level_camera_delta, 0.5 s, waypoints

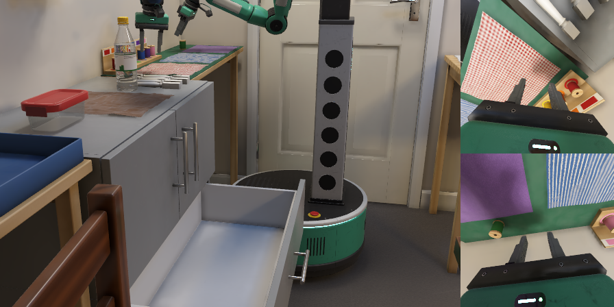R -231 238 2411, -46 89 9, -19 1 -98, 43. L -282 240 1874, -11 99 11, -97 -8 -24, 49. Base. Camera 1127, 0 32 95, 100 0 0

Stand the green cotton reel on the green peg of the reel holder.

R522505574500502501500 L524501483490534493500 B500500500
